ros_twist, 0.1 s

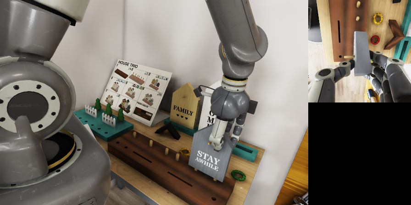R 523 -68 184, 12 4 -99, 96 25 13, 18, tips 0 -23 175, 30 19 178, 0 19 178, -30 19 178. Base. Camera 41 -315 492, 60 71 -38, 78 -62 8

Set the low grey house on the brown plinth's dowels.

twist: {linear: {x: 0.003, y: 0.001, z: -0.026}, angular: {x: 0.00, y: 0.00, z: 0.00}}
gripper: {position: 0.003}
thumb: {thumb_x: 0.000, thumb_y: 0.000, thumb_z: 0.000}
index: {index_x: 0.000, index_y: 0.000, index_z: 0.000}
middle: {middle_x: 0.000, middle_y: 0.000, middle_z: 0.000}
ring: {ring_x: 0.000, ring_y: 0.000, ring_z: 0.000}
cmd_vel: {linear: {x: 0.000, y: 0.000}, angular: {z: 0.00}}
